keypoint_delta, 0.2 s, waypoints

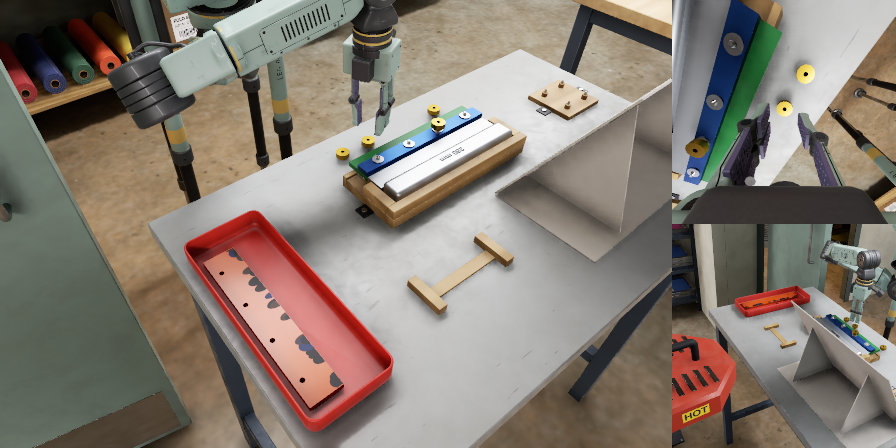R 53 540 775, 1 100 0, -91 1 42, 36. Base. Camera 603, -1 73 69, 100 1 0

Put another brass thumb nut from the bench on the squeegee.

R499503500501501499501501499
